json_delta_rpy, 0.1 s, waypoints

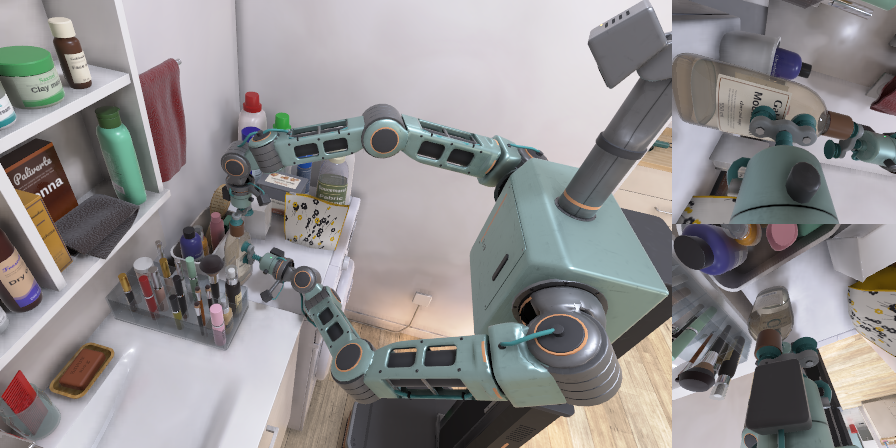R 717 -95 1055, 1 0 -100, -21 -98 0, 0. L 696 -61 970, 98 -21 -1, 1 1 100, 0. Camera 385 598 1736, 9 -75 -66, -97 -23 13

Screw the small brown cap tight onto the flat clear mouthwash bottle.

{"right": {"position": {"x": -12.9, "y": 7.5, "z": -15.8}, "rotation": {"roll": -2.8, "pitch": 1.4, "yaw": -38.7}}, "left": {"position": {"x": -0.3, "y": -1.3, "z": 0.5}, "rotation": {"roll": 0.3, "pitch": -0.1, "yaw": -0.5}}}
